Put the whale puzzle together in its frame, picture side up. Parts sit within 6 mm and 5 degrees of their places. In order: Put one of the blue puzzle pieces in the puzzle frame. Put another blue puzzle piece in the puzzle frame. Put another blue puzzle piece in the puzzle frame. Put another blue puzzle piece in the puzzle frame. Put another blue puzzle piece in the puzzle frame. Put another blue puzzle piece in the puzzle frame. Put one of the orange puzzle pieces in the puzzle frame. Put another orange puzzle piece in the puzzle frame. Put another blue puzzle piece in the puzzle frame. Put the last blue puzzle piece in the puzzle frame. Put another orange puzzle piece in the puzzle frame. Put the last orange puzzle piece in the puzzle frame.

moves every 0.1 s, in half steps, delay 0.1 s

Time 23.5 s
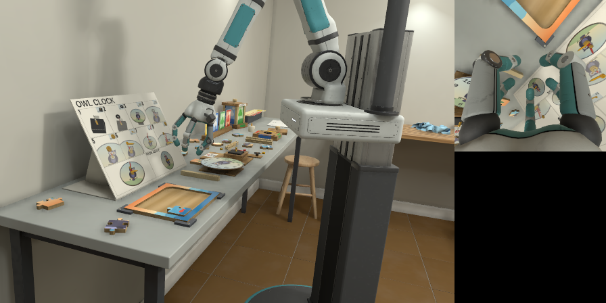C514 R474568548472596499422478558063t500461647i537488646m523532647r477532647l463488647e543420547

R500500616506512499500
R499500615508512499500
R499498615508510499500
R501498614506510499500
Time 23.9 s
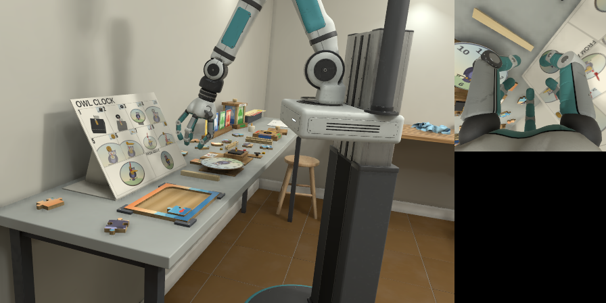C514 R474568569473596505426476563063t500461647i537488646m523532647r477532647l463488647e542420555

R502500616506512499500
R501500614506512499500
R499498615506510499500
R499498615506510499500
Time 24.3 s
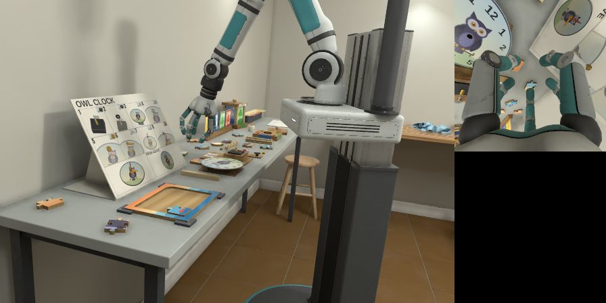C514 R474568593474596511431474567063t500461647i537488646m523532647r477532647l463488647e541422564

R501498614507512501500
R500498612507512501500
R500498612507510501500
R500500612506510499500
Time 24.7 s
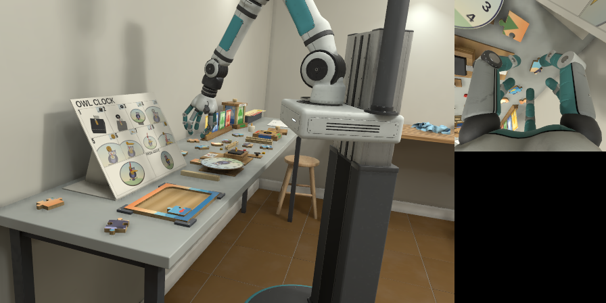C514 R474568618474595517437470571063t500461647i537488646m523532647r477532647l463488647e539426573

R500500612502512495500
R501500614496512491500
R501504614492510486500
R499516610487510482500
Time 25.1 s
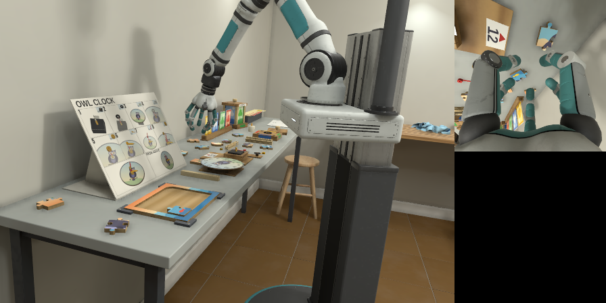C514 R474569646484598515441479578063t500461647i537488646m523532647r477532647l463488647e536433586

R499530604482510480500
R498548587483510481500
R499560566484510485500
R499562542489510490500
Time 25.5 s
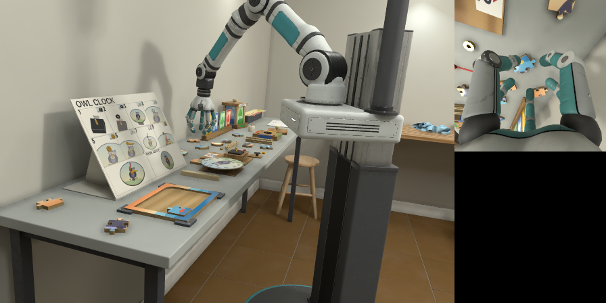C514 R474579661497600503445496583063t500461647i537488646m523532647r477532647l463488647e528450601

R500556524492510493500
R500542511498508496500
R502530504500506500500
R503518501
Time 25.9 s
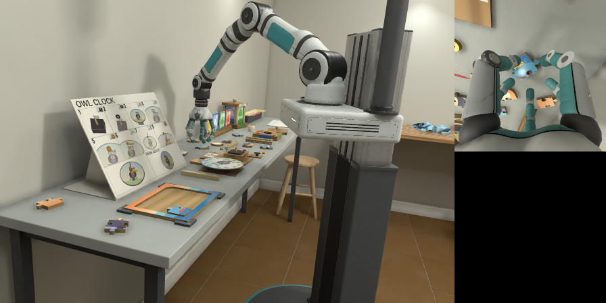C514 R474589665500600499450501587063t500461647i537488646m523532647r477532647l463488647e525460607

R502510499
hold
R501500497
hold
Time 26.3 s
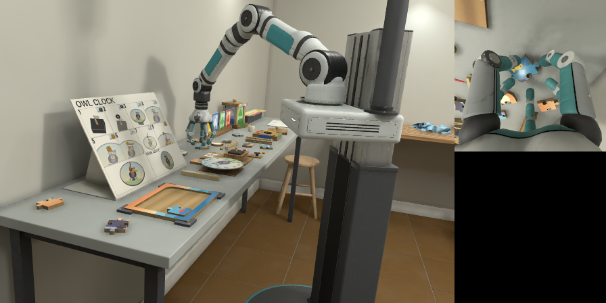C514 R474591665500600499450501587063t500461647i537488646m523532647r477532647l463488647e524461607

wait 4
R503498497
hold
hold
R501496497
hold
hold
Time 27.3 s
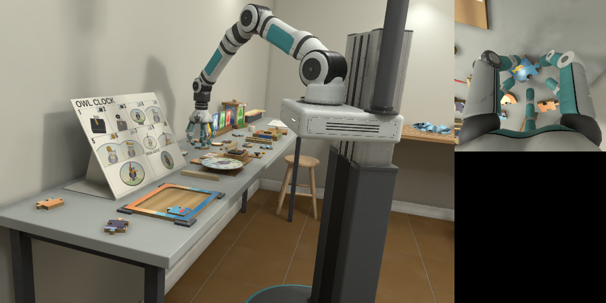C514 R474591665500600499450500587063t500461647i537488646m523532647r477532647l463488647e524461607

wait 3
R510500498500502500500
R518504496500504500500
R520510495
R514514496
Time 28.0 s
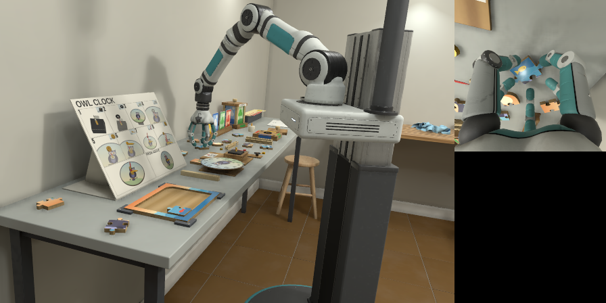C514 R476592664500600499452501588063t500461647i537488646m523532647r477532647l463488647e525461607

R508514499
R504510498
R502504499
hold
